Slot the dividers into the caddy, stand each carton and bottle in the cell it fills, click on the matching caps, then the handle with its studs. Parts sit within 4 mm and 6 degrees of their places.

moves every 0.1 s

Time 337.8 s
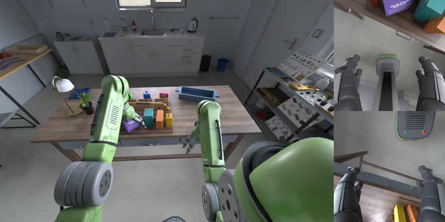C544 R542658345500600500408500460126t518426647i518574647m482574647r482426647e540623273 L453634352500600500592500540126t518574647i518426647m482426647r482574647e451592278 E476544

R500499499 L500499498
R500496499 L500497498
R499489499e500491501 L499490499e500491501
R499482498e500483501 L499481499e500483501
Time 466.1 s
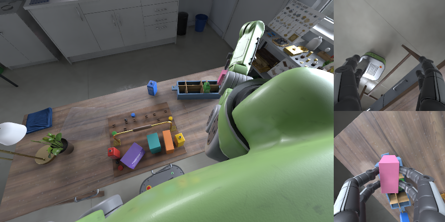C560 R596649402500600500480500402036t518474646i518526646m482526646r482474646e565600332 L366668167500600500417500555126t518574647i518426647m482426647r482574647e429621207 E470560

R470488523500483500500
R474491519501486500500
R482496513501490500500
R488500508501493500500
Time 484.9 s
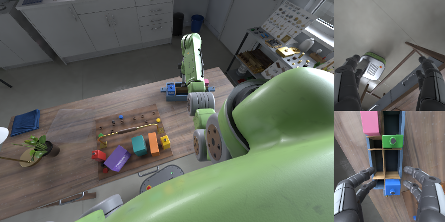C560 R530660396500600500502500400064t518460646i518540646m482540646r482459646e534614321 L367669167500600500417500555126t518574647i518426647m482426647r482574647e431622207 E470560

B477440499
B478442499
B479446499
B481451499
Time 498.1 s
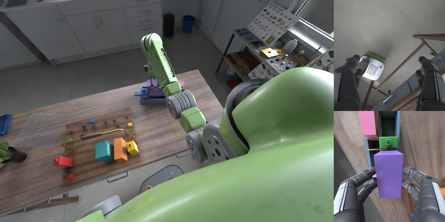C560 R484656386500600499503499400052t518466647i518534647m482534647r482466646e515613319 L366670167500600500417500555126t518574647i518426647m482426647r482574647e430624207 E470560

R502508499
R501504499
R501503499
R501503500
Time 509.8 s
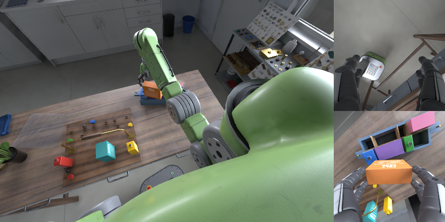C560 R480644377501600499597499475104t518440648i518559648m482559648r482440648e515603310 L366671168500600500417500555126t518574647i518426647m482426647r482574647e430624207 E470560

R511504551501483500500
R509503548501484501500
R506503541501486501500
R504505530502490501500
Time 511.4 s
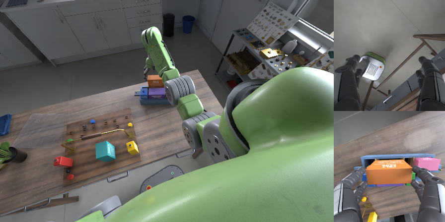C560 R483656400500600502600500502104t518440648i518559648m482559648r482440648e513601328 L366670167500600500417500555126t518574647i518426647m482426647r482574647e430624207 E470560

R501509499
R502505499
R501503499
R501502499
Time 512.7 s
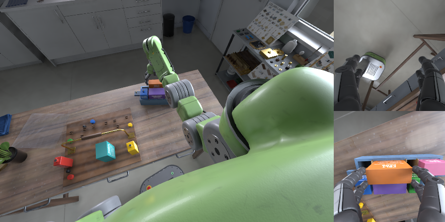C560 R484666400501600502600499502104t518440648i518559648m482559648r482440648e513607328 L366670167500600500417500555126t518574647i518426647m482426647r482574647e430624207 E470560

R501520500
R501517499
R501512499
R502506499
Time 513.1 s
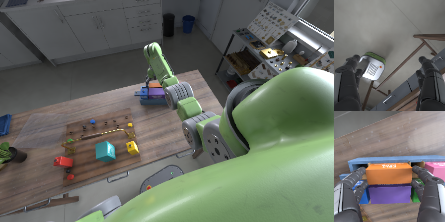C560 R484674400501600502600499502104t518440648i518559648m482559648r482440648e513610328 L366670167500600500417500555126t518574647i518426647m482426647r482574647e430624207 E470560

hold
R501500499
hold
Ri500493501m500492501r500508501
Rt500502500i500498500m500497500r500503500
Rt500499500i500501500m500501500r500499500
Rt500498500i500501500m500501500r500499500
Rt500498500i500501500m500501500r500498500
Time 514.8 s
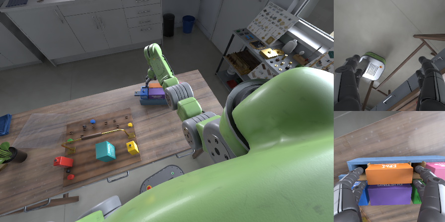C560 R484675400501600502600499502117t518433647i518566647m482566647r482434647e513610328 L366670167500600500417500555126t518574647i518426647m482426647r482574647e430624207 E470560

R501486499t500507500i500496500m500496500r500504500
R500473496t500512500i500490500m500490500r500510500
R498469484500499500500t500512500i500489500m500489500r500511500
R494473470499497500500i500490500m500489500r500510500
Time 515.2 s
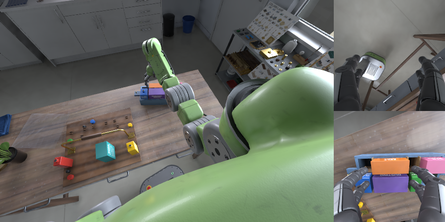C560 R483664396500600502600499503094t518446647i518556647m482556647r482444647e513608325 L366670167500600500417500555126t518574647i518426647m482426647r482574647e430624207 E470560

R491477459499496500500t500504500i500489500m500489500r500511500
R488482451499496499500t500503500i500489500m500489500r500511500
R487487447499496499500t500505500i500489500m500489500r500511500
R487489447498495500500t500507500i500489500m500489500r500511500
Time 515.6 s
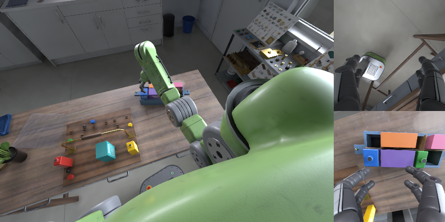C560 R477657376500600503600499509076t518451647i518543647m482543647r482457647e514611311 L366670168500600500417500555126t518574647i518426647m482426647r482574647e430624207 E470560

R487491447498495500500t500508500i500489500m500488500r500511500
R487492447498495500500t500509500i500488500m500488500r500512500
R487494446498495499500t500508500i500488500m500489500r500512500
R488496446499495500500t500511500i500494500m500494500r500506500e507506470
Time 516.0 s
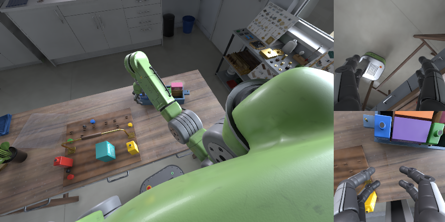C560 R471654353500600502599499517051t518462647i518529647m482529647r482471647e517612296 L366670168500600500417500555126t518574647i518426647m482426647r482574647e430624207 E470560

R488498445501495502500t500512500i500495500m500496500r500505500e510515469 Le500501500
R488500445502495504500t500501499i500496499m500496499r500504499
R487502445502495504500t500503499i500491498m500491498r500510498
R488505446501495504500t500505500i500499500m500499500r500501500
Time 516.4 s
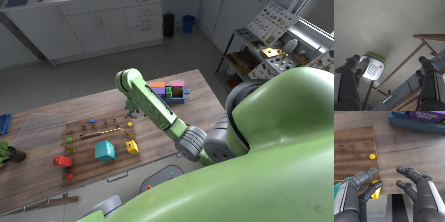C560 R464652330495600507597504524037t518469646i518522646m482522646r482478646e523617282 L366669168500600500417500555126t518574647i518426647m482426647r482574647e430623208 E470560

R488508446499495502500t500505499i500497499m500497499r500503499
R487509446498496501500t500500501i500504501m500504501r500496501
R487511448497496499500t500501500
R488512449496495497500
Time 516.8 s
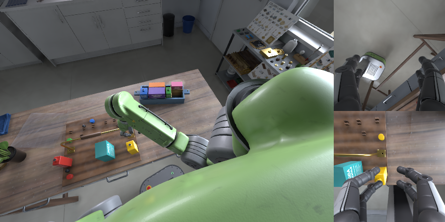C560 R458656307494600505595504530037t518473647i518525647m482525647r482475647e527621275 L366669168500600500417500555126t518574647i518426647m482426647r482574647e430623208 E470560

R489512454496495496500t500502500i500501500m500501500
R490512461496496496500
R493513472497498497500
R497513482498499498500e499501498
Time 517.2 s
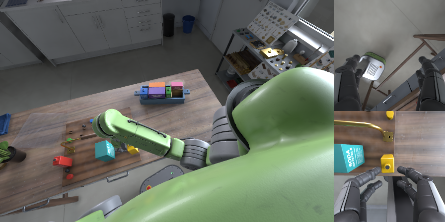C560 R454662293500600501594500535036t518474647i518526647m482526647r482474647e526622273 L366669168500600500417500555126t518574647i518426647m482426647r482574647e430623208 E470560

R499508491
hold
hold
hold
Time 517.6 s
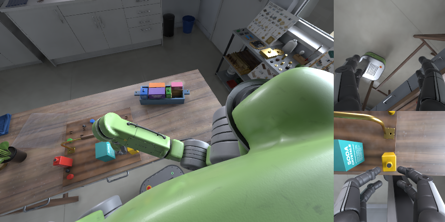C560 R454664291500600500594500535036t518474647i518526647m482526647r482474647e526623273 L366670168500600500417500555126t518574647i518426647m482426647r482574647e430623208 E470560

hold
hold
R501500501
hold
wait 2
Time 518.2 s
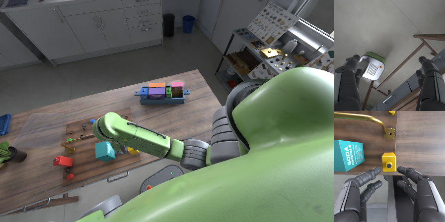C560 R454664291500600500594500535036t518474647i518526647m482526647r482474647e526623273 L366670168500600500417500555126t518574647i518426647m482426647r482574647e430623208 E470560

R500508501500499500500
R500516501500498500500
R501517501
R501514500
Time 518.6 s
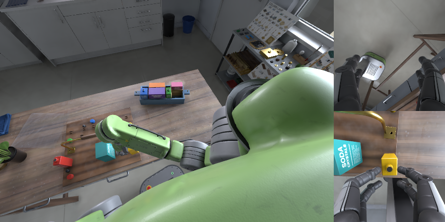C560 R454670292500600500593500537036t518474647i518526647m482526647r482474647e526626273 L366670168500600500417500555126t518574647i518426647m482426647r482574647e430623208 E470560

R502509500
hold
hold
R501499500t500503500i500497500m500497500r500504500
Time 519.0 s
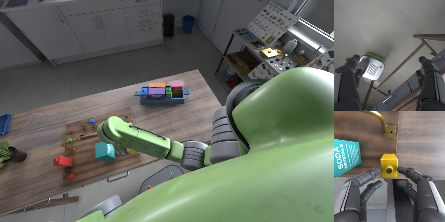C560 R454671292500600500593500537035t518474647i518525647m482526647r482475647e526627273 L366670168500600500417500555126t518574647i518426647m482426647r482574647e430623208 E470560

Rt500508500i500491500m500492500r500509500
Rt500512500i500488500m500488500r500513500
Rt500509500i500492500m500491500r500508500
Rt500503499i500494498m500495498r500506498
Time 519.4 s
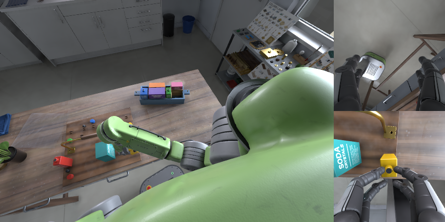C560 R454671292500600500593500537018t518484647i518518648m482515647r482486647e526627273 L366670168500600500417500555126t518574647i518426647m482426647r482574647e430623208 E470560

Rt500504497i500492496m500495497r500506496
Ri500491496m500495497r500506497
R501497500t500508498i500490497m500492498r500508498
R501492500i500490497m500493498r500507498
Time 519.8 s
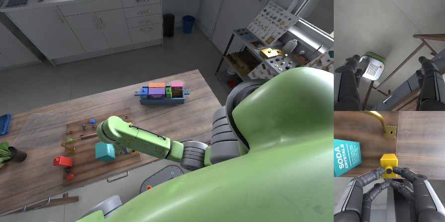C560 R454670292500600500593500537014t518485646i518514646m482508643r482493644e526627273 L366670168500600500417500555126t518574647i518426647m482426647r482574647e430623208 E470560

R501485500t500505499i500494499m500499501r500501500
R501479500t500504499i500495499m500502501r500498501
R501477500i500494498
R501480500
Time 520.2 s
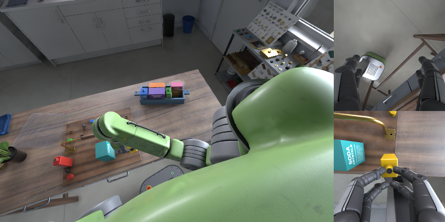C560 R454662292500600500593500537014t518485647i518515647m482509644r482492644e525622273 L366670168500600500417500555126t518574647i518426647m482426647r482574647e430623208 E470560

R501488500
hold
hold
hold
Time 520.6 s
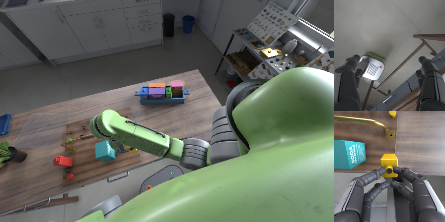C560 R454660292500600500593500537014t518485647i518515646m482509644r482492644e525620273 L366670168500600500417500555126t518574647i518426647m482426647r482574647e430623208 E470560

R504498506501503503500
R507496513501507506500
R511494522501512506500
R513492530502516505500
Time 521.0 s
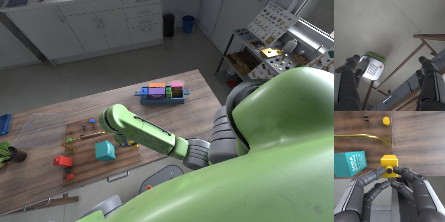C560 R457658299493600502597506524014t518485647i518515646m482509644r482492644e528623273 L366670168500600500417500555126t518574647i518426647m482426647r482574647e430623208 E470560

R513491533502517504500
R512491534501518503500t500505498i500493498m500499500r500501500
R511491534501518503500t500506498i500491497m500498499r500503499
R510490535502518503500t500504498i500494498m500501500r500499500
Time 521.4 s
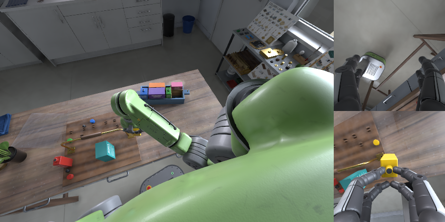C560 R461654314488599506599512498014t518485647i518515646m482509644r482493644e529623274 L366670168500600500417500555126t518574647i518426647m482426647r482574647e430623208 E470560

R509490536501518502500t500505498i500493498m500499500r500501500
R508490536500518501500t500504498i500494498m500501500r500499500
R508490536500518501500
R507490536500518500500i500493498m500499500r500501500
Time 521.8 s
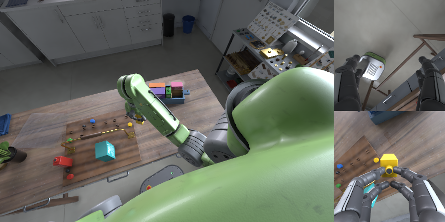C560 R464650329489599509595513471014t518485646i518515647m482509644r482493644e525622279 L366670168500600500417500555126t518574647i518426647m482426647r482574647e430623208 E470560

R506490536499518500500m500500501r500500501
R505490536498518499500t500505498i500492497m500498499r500501499
R503490537498518498500i500494498m500500499r500500499
R502490536497517498500i500492497m500499499r500501499
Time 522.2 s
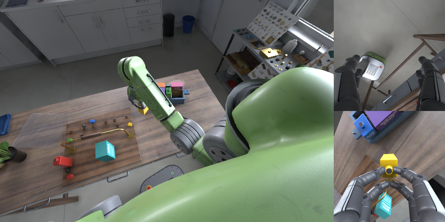C560 R466646345493600507584509446014t518485646i518515646m482508644r482493644e519617288 L366670168500600500417500555126t518574647i518426647m482426647r482574647e430623207 E470560

R502490535496517497500t500507498i500491497m500498500r500502500
R501490535496517497500i500490496m500497499r500504499
R500490535497517497500t500508497i500488495m500495498r500505498
R499490534497517498500t500509497i500487495m500494498r500505498
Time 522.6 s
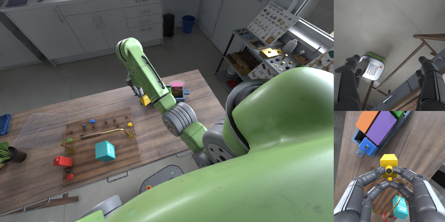C560 R466642360499600501567501426013t518485646i518514646m482507644r482494644e511608301 L366670168500600500417500555126t518574647i518426647m482426647r482574647e430623207 E470560

R498489535499518499500t500509496m500495498
R498489536500518500500r500505498
R497490535501518500500
R496490535501518500500
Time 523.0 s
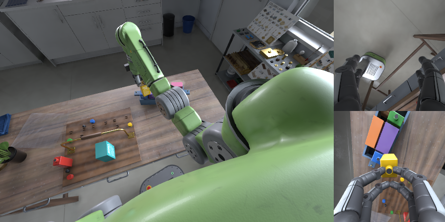C560 R464638376501600499545499411013t518486646i518514646m482507644r482495644e506602315 L366670167500600500417500555126t518574647i518426647m482426647r482574647e430623207 E470560

R494491535502518501500
R492492535502518501500
R492495534501518501500
R492499534501517501500
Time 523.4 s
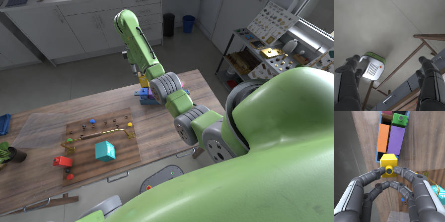C560 R461636391501600499519499402013t518486646i518514646m482507644r482495644e500598328 L366670167500600500417500555126t518574647i518426647m482426647r482574647e430623207 E470560

R493508529502515501500
R494515523502513501500
R497519514502508501500
R499518507502504501500
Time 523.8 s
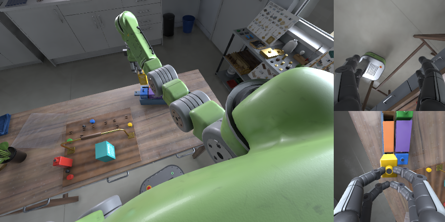C560 R458642400501600499504499400013t518486646i518514646m482507644r482495644e497596335 L366670167500600500417500555126t518574647i518426647m482426647r482574647e430623207 E470560

R500512501
Re501484497
Rt500507498i500489496m500497499r500503499
Rt500504499i500493498m500501501r500499501
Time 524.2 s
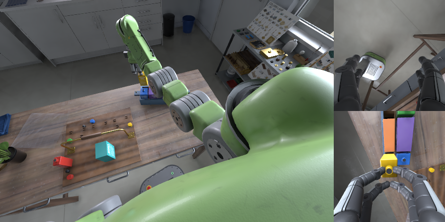C560 R458644400500600501503501400013t518485646i518514646m482507644r482494644e497598335 L366670167500600500417500555126t518574647i518426647m482426647r482574647e430623207 E470560

Rt500503499i500495499m500503501r500498501
Ri500495498e501479499
Rm500501500
hold
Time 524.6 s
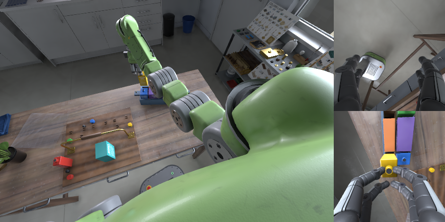C560 R458644400500600501503501400014t518485647i518515646m482510645r482493645e497598335 L366670167500600500417500555126t518574647i518426647m482426647r482574647e430623207 E470560

R502499498
hold
Re501479499
Re501479499
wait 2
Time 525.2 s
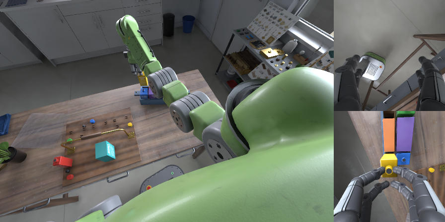C560 R458644400500600501503501400014t518485647i518515646m482510645r482493645e497598335 L366670167500600500417500555126t518574647i518426647m482426647r482574647e430623207 E470560

R502505499
R502512499
R502516499499501500500
R501516499
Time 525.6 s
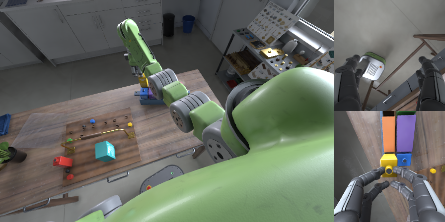C560 R458649400500600500502500400014t518485647i518515646m482510645r482493645e497600335 L366670167500600500417500555126t518574647i518426647m482426647r482574647e430623207 E470560

R501515499500500501500
R502512499
R502508499
R502506499
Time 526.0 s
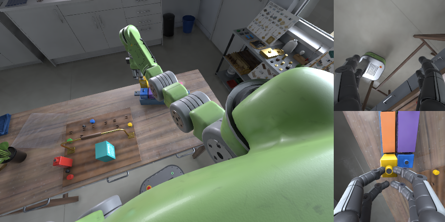C560 R458654400500600500502500400014t518485647i518515646m482510645r482493645e498602334 L366670167500600500417500555126t518574647i518426647m482426647r482574647e430623207 E470560

R502506499
R503507499
R502507498
R502506499
